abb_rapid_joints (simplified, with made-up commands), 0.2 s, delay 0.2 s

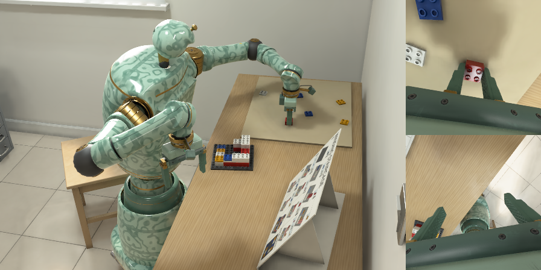R joints 152 79 -108 112 -130 148 -170, 404 -410 234, 0 0 -100, -55 -83 -1, 110. L joints 95 58 -83 104 -131 111 23, 519 312 28, -1 1 -100, 25 -97 -1, 31. Torso joints 206. Base. Camera 971 -1417 1144, -37 74 -56, 91 42 -5
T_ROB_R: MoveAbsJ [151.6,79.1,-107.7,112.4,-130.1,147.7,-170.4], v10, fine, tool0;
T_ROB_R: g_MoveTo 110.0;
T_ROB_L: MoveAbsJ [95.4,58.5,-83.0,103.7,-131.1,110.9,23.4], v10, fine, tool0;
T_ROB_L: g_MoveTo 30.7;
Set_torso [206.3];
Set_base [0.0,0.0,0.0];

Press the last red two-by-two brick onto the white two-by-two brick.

T_ROB_L: MoveAbsJ [98.5,58.3,-82.8,105.1,-130.6,114.5,23.0], v150, fine, tool0;
T_ROB_L: g_MoveTo 19.6;
Set_base [0.0,0.1,0.0];
